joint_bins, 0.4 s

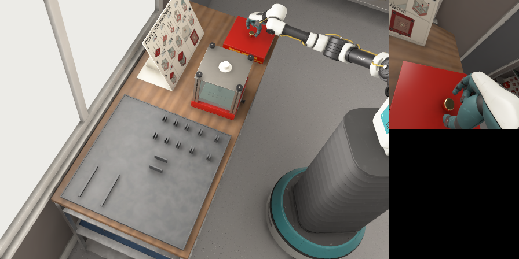R joints 26 53 60 25 -64 38, 443 -722 87, 0 0 -100, 55 -84 0, 29, tips 15 16 124, 15 77 125, 6 44 74, -10 40 66, -21 40 59. Torso joints 342. Base. Camera 940 754 1583, -10 -51 -86, -100 5 8

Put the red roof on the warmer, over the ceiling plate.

129 123 118 126 137 124 77 128 128 128 128 128 128 128 128 128 128 128 128 128 128 128 128 128 128 128
